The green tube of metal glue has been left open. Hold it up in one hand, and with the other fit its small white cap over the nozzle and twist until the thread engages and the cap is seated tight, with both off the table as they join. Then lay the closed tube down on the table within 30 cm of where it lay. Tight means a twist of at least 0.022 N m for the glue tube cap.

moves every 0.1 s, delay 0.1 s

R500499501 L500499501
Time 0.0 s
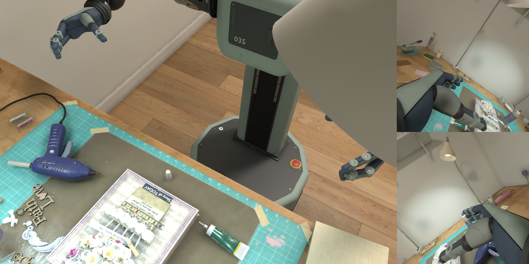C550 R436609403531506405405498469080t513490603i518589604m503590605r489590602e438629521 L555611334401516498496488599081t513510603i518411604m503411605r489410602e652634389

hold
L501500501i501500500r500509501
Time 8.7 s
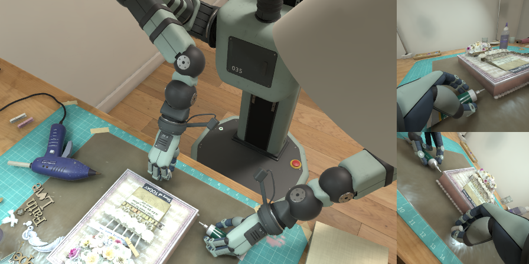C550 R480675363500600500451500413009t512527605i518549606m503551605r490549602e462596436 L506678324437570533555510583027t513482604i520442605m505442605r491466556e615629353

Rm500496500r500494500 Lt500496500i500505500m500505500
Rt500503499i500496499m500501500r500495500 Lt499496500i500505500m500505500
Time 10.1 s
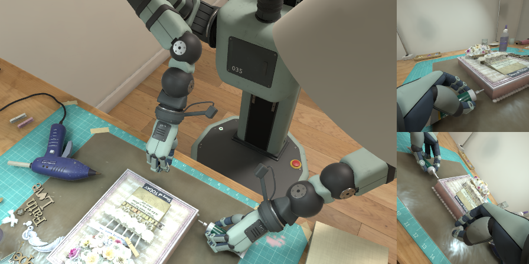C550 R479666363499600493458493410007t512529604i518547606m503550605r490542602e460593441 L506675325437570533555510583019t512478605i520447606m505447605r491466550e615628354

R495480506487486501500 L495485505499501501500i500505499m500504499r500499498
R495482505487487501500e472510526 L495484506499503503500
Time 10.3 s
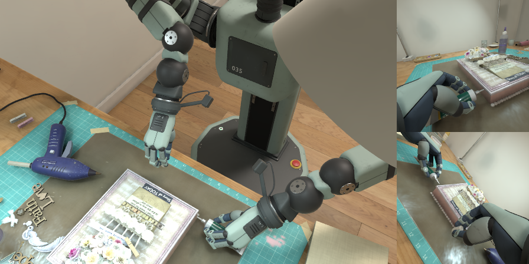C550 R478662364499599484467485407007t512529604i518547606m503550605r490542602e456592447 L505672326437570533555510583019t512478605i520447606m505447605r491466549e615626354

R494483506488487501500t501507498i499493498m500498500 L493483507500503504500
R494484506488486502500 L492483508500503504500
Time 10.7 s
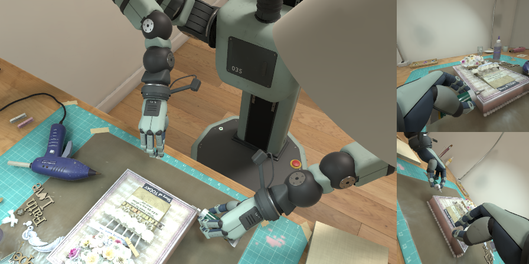C550 R476654365501594466487466407007t512529604i517547606m503550605r490542602e445597459 L502665328435567536558514580019t513478605i520447606m505447605r491465548e615625354

R493486506488487501500 L487484513499504504500
R493488506488487501500 L487485513499504505500
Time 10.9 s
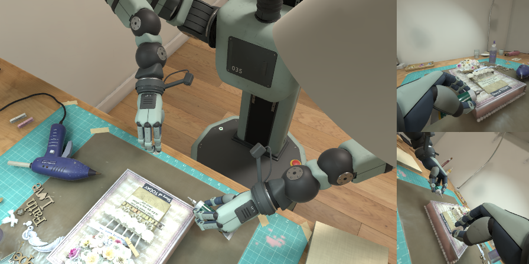C550 R474650366504590456498456410007t512529604i517547606m503550605r490542602e437603469 L499661332434564538560516578019t513478605i520447606m505447605r491464547e613624354

R493489506487486501500 L487486513500503505500
R493489506487486501500t502508498i500492497 L487488514500503504500
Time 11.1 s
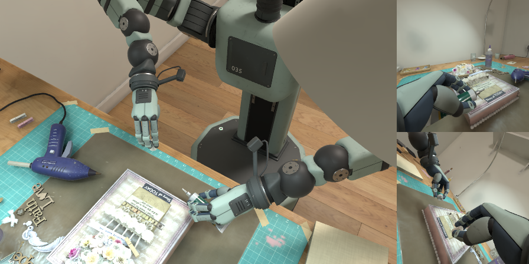C550 R473648367507586450505450414007t512529604i517547606m503550605r490542602e435606471 L497659334433562539561518577019t513478605i520447606m505447605r491464547e613624354

R493489506487487502500t502509498 L487488514500503504500
R494491505487487502500 L488490513500503504500
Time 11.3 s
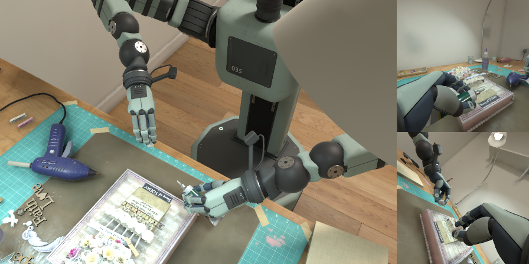C550 R472645368512580441516440422007t512528605i518546606m503550605r490542602e430615479 L493655338431560541563520575019t513478605i520447606m505447605r491464547e610623353

R494492504488487501500t502509497 L488491513500503504500
R494493503488486501500 L488492512500503504500
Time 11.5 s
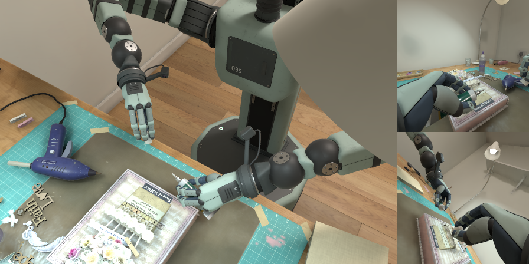C550 R471644369516576437523435427007t512528605i518546606m503550605r490542602e429617481 L491654340431558542564521574019t513478605i520447606m505447605r491464547e610623353

R495494503487486502500 L489493511500503504500e493504496
R496495502487487502500 L490494511499503504500
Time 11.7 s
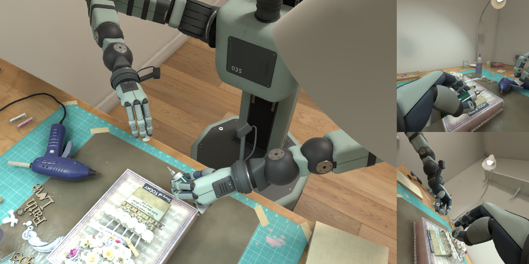C550 R470642369522570432531429436007t512528604i518546606m503550605r490542602e428622483 L488652342430556544565523573019t513478605i520447606m505447605r491464547e608622353

R497496501487487501500 L491495511500503504500
R497497501487487501500 L492495511500503504500
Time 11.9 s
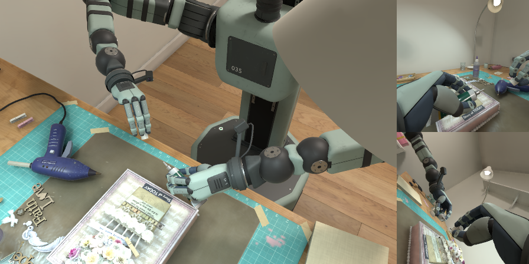C550 R469641369527564428538424446007t512528604i518546606m503550605r490542602e427625484 L486651345430555545565525571019t513478605i520447606m505447605r491464547e607623352

R498498500488487501500 L492496509500503503500
R499499498488487502500 L493497509500503503500
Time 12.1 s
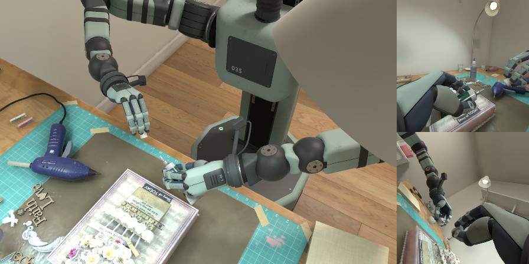C550 R468640369533558425543420458007t512528604i518546606m503550605r490542602e426628483 L484650347429553547566527570019t513478605i520447606m505447605r491464547e605624351

R501500497487486502500 L493498508500503503500
R502501496487486501500 L494499507499503503500
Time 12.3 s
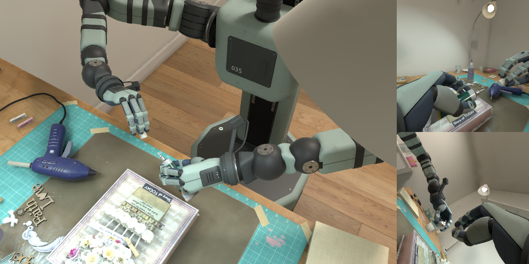C550 R468640368542550424549417473007t512528604i518546606m503550605r490542602e425631479 L482650349429551549567528568019t513478605i520447606m505447605r491464547e603624351

R503502495488487501500 L495500507499502503500
R504503494488487502500 L496500507500502504500
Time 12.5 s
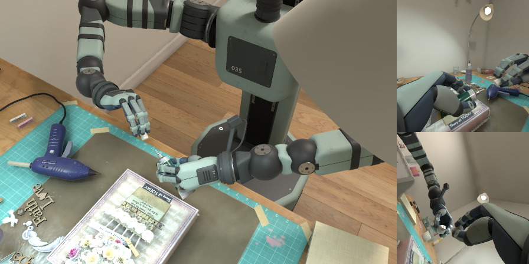C550 R469640367548545424552416483007t512528604i518546606m503550605r490542602e425632476 L481650350429550550568530567019t513478605i520447606m505447605r491464547e603624350

R504502496490490501500 L498500505500502503500
R503502498495495500500i499492497
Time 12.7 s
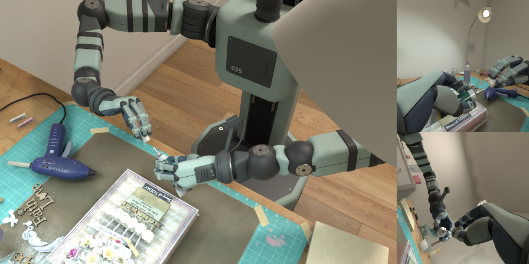C550 R470641366554539425554416495007t512528604i518546606m503550605r490542602e425634471 L480650351428548551568532566019t513478605i520447606m505447605r491464547e602625350

Rt503510498
hold
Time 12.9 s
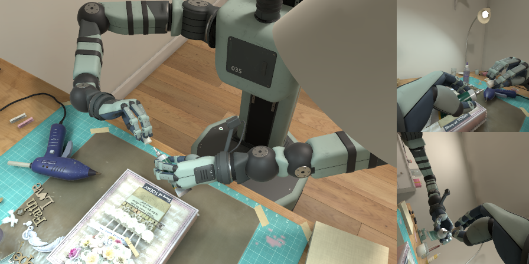C550 R470641366556537426554416498007t512528604i518546606m503550605r490542602e425636468 L480650351428547551568532566019t513478605i520447606m505447605r491464547e602626350

Rt502508498i499493497
hold
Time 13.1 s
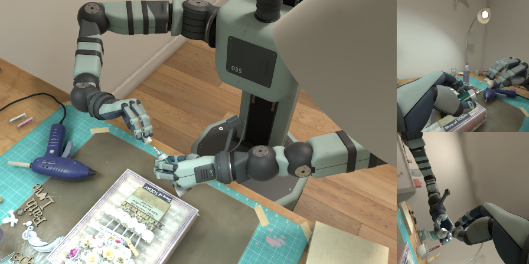C550 R470641366556537426554416498007t512528605i518546606m503550605r490542602e425636468 L480650352428547551568532566019t513478605i520447606m505447605r491464547e602626350

hold
hold
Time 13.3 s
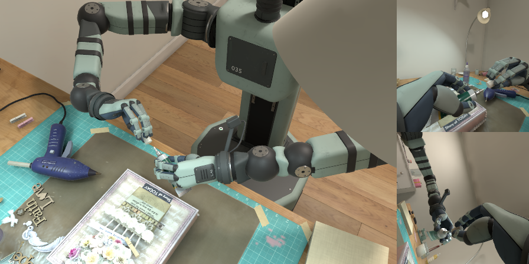C550 R470641366556537426554416498007t512528605i518546606m503550605r490542602e425636468 L480650351428547551568532566019t513478605i520447606m505447605r491464547e602626350

R501499501 L501499500t501491498i498506498
hold
